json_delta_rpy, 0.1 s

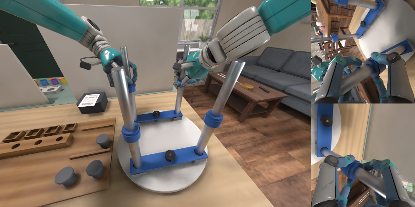R 539 -164 1016, 71 24 -66, 67 -52 53, 30, tips 0 -32 122, 12 0 116, 0 12 116, -32 0 123. L 507 25 1015, -47 -60 -65, -27 80 -54, 29, tips 0 30 123, 13 0 117, 0 -12 117, -34 0 123. Base. Head -8 36. Camera 164 -12 1171, 80 -11 -59, -14 -99 0

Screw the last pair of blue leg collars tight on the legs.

{"right": {"grip": 0.12, "thumb": {"thumb_x": 0.0, "thumb_y": -8.7, "thumb_z": 3.3}, "ring": {"ring_x": -11.0, "ring_y": 1.0, "ring_z": 5.0}}, "left": {"rotation": {"roll": -0.1, "pitch": -0.1, "yaw": 0.4}, "grip": 0.11, "thumb": {"thumb_x": 0.0, "thumb_y": 6.0, "thumb_z": 2.0}, "ring": {"ring_x": -12.0, "ring_y": 1.0, "ring_z": 5.0}}}
